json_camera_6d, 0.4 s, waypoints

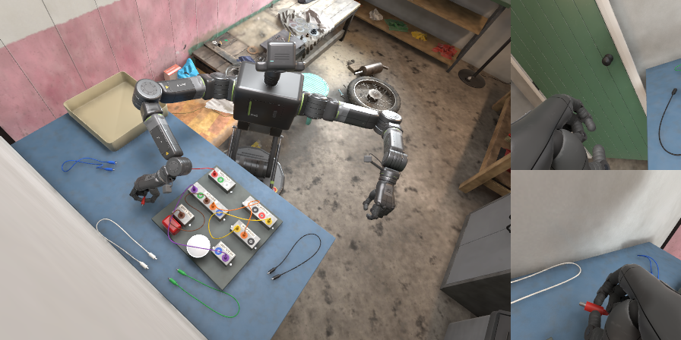R -431 122 1077, -31 76 57, -95 -22 -22, 0, tips 17 35 106, 19 56 108, 7 43 68, -10 40 60, -21 39 55. L 410 164 1040, -38 74 56, 8 -57 81, 11, tips 18 -29 106, 18 -65 108, 6 -44 74, -10 -40 66, -21 -39 60. Base. Camera 1103, 13 -51 -85
{"right": {"position": [-0.431, 0.122, 1.077], "rotation": [0.040, 0.606, -0.794, -0.950, -0.223, -0.219], "gripper": 0.000, "thumb": [0.017, 0.035, 0.106], "index": [0.019, 0.056, 0.108], "middle": [0.007, 0.043, 0.068], "ring": [-0.010, 0.040, 0.060], "little": [-0.021, 0.039, 0.055]}, "left": {"position": [0.410, 0.164, 1.040], "rotation": [-0.922, -0.354, -0.157, 0.082, -0.575, 0.814], "gripper": 0.011, "thumb": [0.018, -0.029, 0.106], "index": [0.018, -0.065, 0.108], "middle": [0.006, -0.044, 0.074], "ring": [-0.010, -0.040, 0.066], "little": [-0.021, -0.039, 0.060]}, "base": [0.000, 0.000, 0.000]}

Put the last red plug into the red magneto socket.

{"right": {"position": [-0.400, 0.097, 1.031], "rotation": [0.307, 0.652, -0.693, -0.870, -0.103, -0.482], "gripper": 0.000, "thumb": [0.018, 0.042, 0.103], "index": [0.020, 0.050, 0.104], "middle": [0.007, 0.043, 0.065], "ring": [-0.010, 0.041, 0.057], "little": [-0.021, 0.040, 0.053]}, "left": {"position": [0.410, 0.164, 1.041], "rotation": [-0.923, -0.353, -0.156, 0.083, -0.575, 0.814], "gripper": 0.011, "thumb": [0.018, -0.029, 0.106], "index": [0.018, -0.066, 0.108], "middle": [0.006, -0.044, 0.074], "ring": [-0.010, -0.040, 0.065], "little": [-0.021, -0.039, 0.059]}, "base": [0.000, 0.000, 0.000]}
